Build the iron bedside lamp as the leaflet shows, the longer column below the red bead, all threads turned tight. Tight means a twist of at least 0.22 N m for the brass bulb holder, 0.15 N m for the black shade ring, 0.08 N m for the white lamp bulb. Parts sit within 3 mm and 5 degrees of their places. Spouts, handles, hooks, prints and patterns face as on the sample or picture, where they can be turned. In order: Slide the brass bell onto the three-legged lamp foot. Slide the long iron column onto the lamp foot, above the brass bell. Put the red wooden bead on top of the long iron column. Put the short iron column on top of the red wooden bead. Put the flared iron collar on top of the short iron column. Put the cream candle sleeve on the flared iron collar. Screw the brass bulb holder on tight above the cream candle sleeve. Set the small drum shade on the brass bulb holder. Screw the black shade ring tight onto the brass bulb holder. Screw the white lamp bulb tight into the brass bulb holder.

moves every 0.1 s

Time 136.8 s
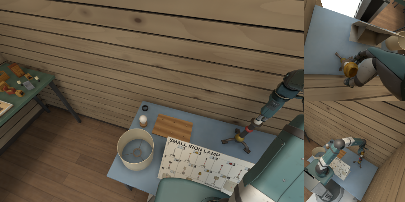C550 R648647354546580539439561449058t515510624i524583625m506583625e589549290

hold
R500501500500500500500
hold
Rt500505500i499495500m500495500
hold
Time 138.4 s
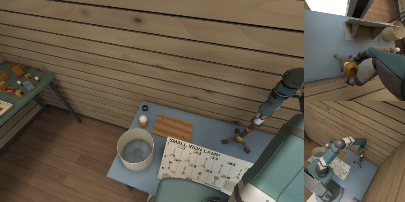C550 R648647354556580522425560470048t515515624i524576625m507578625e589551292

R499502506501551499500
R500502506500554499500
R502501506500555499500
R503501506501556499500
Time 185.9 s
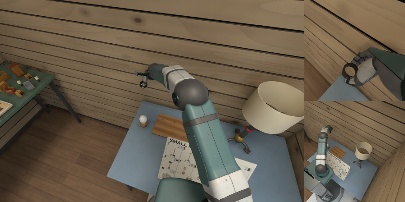C550 R489659424468595500511504599046t515514624i523576626m506575625e530574318

R501434500
R505434499500500500500
R514437496500502500500
R525442493500503500500
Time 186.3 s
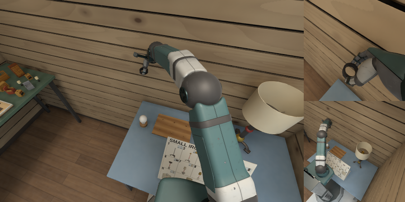C550 R492630423468595500512504599046t515514624i523576626m506575625e533562311

R539452488500505500500
R550463483499507500500
R557476479499508500500
R560487475500509500500
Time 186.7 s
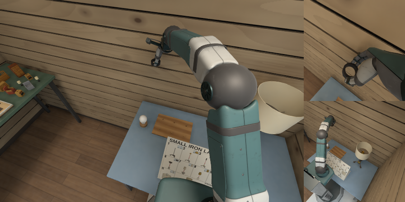C550 R511613417469595503521504598046t515514624i523576626m506575625e542549301

R561495472500509500500
R561498468499509500500
R560499465499510500500
R559499463499510500500
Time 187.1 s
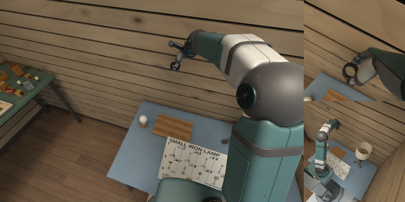C550 R536611403469595508535504593046t515514624i523576626m506575625e551538286

R557499460500510499500
R555499457500510499500
R554498455499511500500
R554498455499512500500
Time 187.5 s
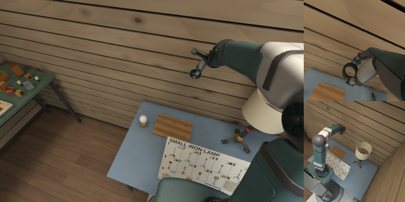C550 R559609386470595513550504587046t515514624i523576626m506575625e555531269

R556498458499512499500
R559498463499513499500
R564498471499514500500
R567498478499515500500
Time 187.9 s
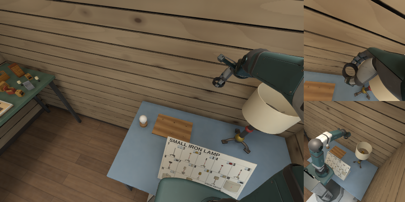C550 R580608372473595518564504577046t515514624i523576626m506575625e556529257

R569498485499515499500
R571498490500514499500
R572497490500514499500
R571498487500514499500
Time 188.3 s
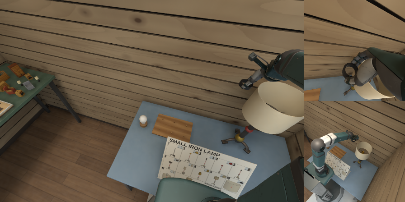C550 R612606366478595523580504560046t515514624i523576626m506575625e561530260

R570499482500514499500
R569503479500513499500
R565514477500513499500
R557527477500511500500
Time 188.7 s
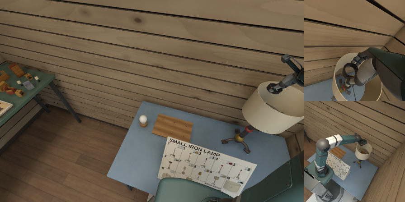C550 R639607358483595527590504543046t515514624i523576626m506575625e569532265

R538543484500507499500
R518554492500503499500
R506552497
R503541498
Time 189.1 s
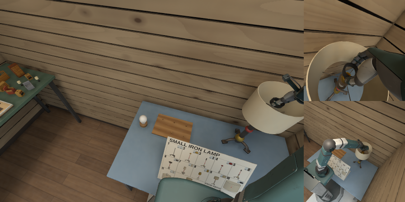C550 R649624354485595528593504537046t515514624i523576626m506575625e577535271

R502528498
R501517499
R500509500
hold
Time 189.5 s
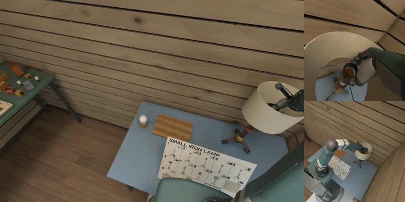C550 R649635354485595528593504537046t515514624i523576626m506575625e580537273

hold
hold
R501503500
R502505500500499499500
R502507500
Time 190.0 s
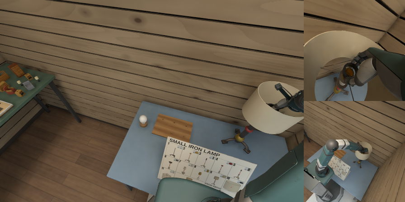C550 R650636354486595528593503537046t515514624i523576626m506575625e580537274

R500508500
R500508500
R500507500
R500506500
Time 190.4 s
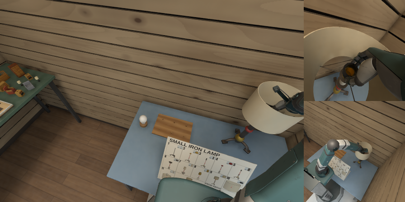C550 R650639354486595527593503538046t515514624i523576626m506575625e581538275

R500506500
R500506500
R500506500
R500506500
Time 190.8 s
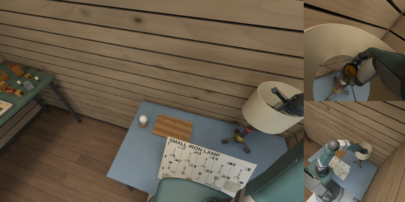C550 R650641354486595527593503538046t515514624i523576626m506575625e582539276

R500505500
R500505500
R500504500
hold
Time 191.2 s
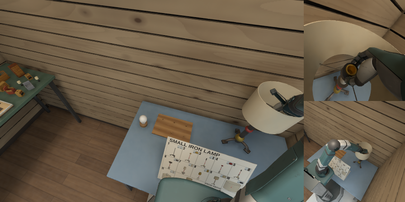C550 R650643354486595527593503538046t515514624i523576626m506574625e583539276

hold
Rt500513499i499493499m501494499
Rt500504500i500498500m500498500
Rt500499500i500501500m500501500
Rt500497500i500503500m499503500
Rt500496500i500505500m500505500
Rt500493500i500510500m500510500
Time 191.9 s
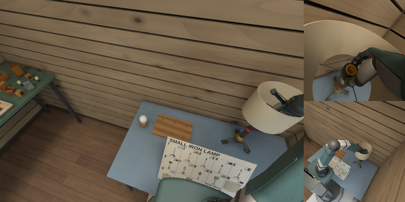C550 R650642354486595527593503538053t514511625i524579626m506578625e583539276

Rt501496500i500507500
Rt501499500m501505500
hold
hold
R500495500t500505500i500496500m500495500
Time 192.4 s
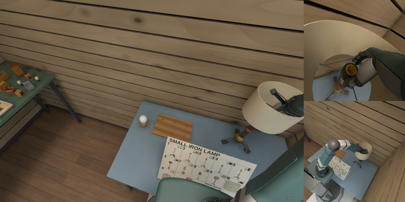C550 R650642354486595527593503538063t515507625i524586626m507585625e583539276

R500488500497497499500t500505500
R499487502489484494500t500505500i500496500m500495500
R498490505481470490500t500501500i500500499m500499500
R498493506476461488500t500505500i500498500m500498500
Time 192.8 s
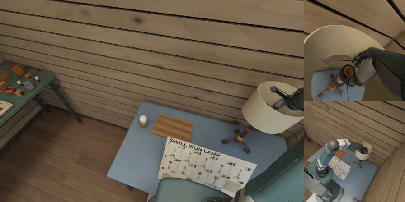C550 R650637354490599510582503557054t515512625i523581625m506580625e582539276

R497496506474456487500t500502500i500498500m500499500
R496498505475454487500t500505499i500497500m500497499
R495499504476453488500t500499500i500499500m500500499
R494500503477452489500t500499500m500501500
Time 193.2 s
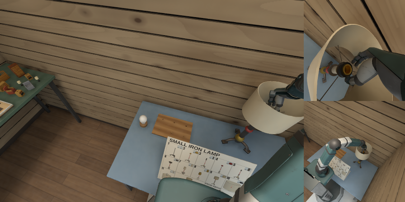C550 R649636355516595474530521593048t515516624i523579625m506578625e583541281

R494500502479451490500
R495500501480450491500
R495500499481450492500
R496500498482449494500
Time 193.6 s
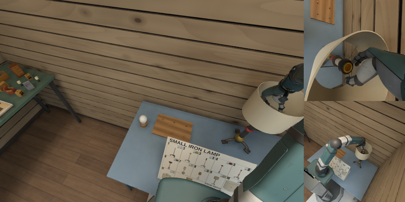C550 R648635355551581472467549581050t515515624i523580625m506580625e583543284

R497499497482449495500
R498499496484448496500
R499499495485448497500
R500498494486447499500
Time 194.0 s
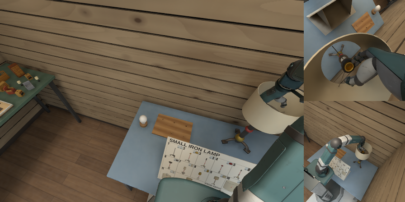C550 R648634354568573500429566524050t515515624i524580625m506580625e583544286

R502498495487448501500
R503498495489451502500
R503499496491456503500
R502502498494469503500
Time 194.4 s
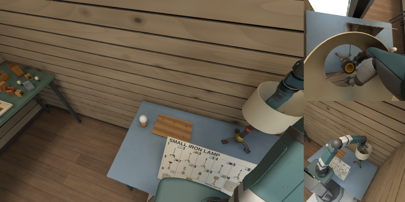C550 R648632354553578534433563460050t515515624i523580625m506580625e585545286

R502505499497482502500
R501505500499492501500
hold
R500501500
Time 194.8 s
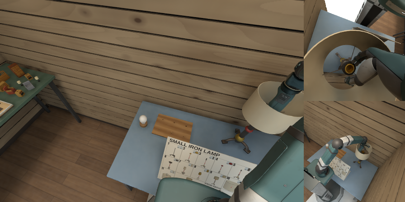C550 R648634354545580540440560447050t515515624i523580625m506580625e586546286

R500501500500500500500
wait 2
R500505500
R500508500500502500500
R499507502500512500500
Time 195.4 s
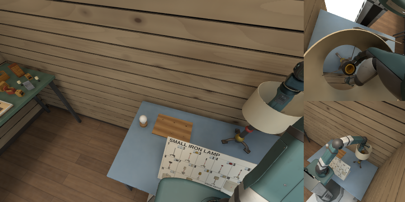C550 R648635354545580540440560447050t515515624i523580625m506580625e586546287

R498504503500525500500
R498503505500539500500
R498503507500550500500
R499503508500555500500
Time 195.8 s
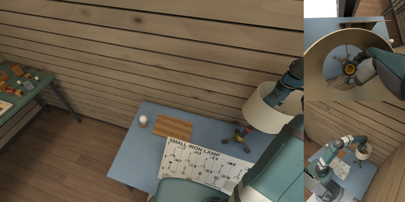C550 R648636354559580511421560486049t515515624i524578625m506579625e587549290

R501503508500556500500i501503500
R503503507500556500500
R504503506500557500500
R506503505500557500500i500504500
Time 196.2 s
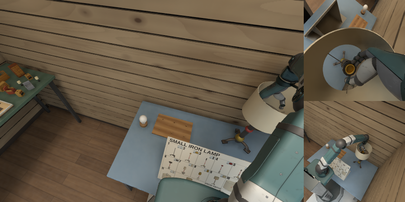C550 R648636355547580463436560548049t515515624i524578625m507579625e591555296

R507503504500557499500
R507503503500556499500
R508503501500556499500m500501501
R508503500500557500500i500504501
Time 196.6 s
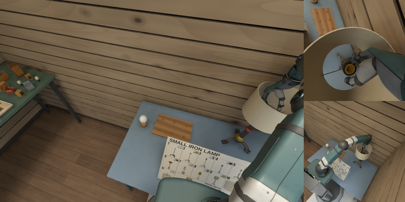C550 R649636356505580440493560579049t515515624i524578625m506579625e596560298

R508503498500557500500
R507503496500556500500i500504501
R506503495500557500500
R505504494500557500500i499505500
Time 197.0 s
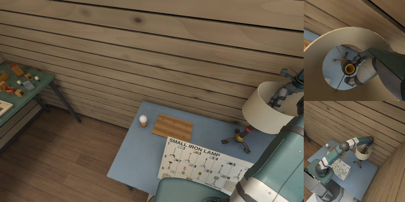C550 R650636356459580456555560558050t515515624i524578626m506580626e599560295

R504504493500556500500
R502503493500556500500
R501503492500557500500
R499503492499557501500
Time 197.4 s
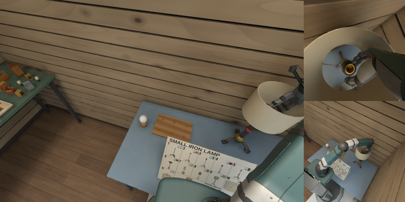C550 R650636355440580495580560507049t515515624i523578625m506579626e597555290

R498503493499557501500m500501500
R497503494500557500500i501505500
R495503494500556500500
R494503495500556501500i501506500
